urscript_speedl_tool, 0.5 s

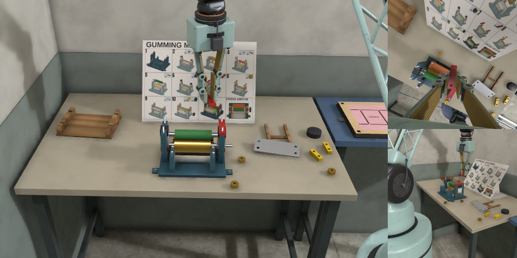R 52 605 1128, 1 100 1, 94 -1 35, 19. Base. Camera 1627, 0 55 84, 100 -1 0

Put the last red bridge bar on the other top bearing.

speedl(in_tool([-0.032, -0.252, -0.026, 0.00, 0.00, 0.63]), a=5)
rq_move(241)
set_base([0.000, 0.000, 0.000])
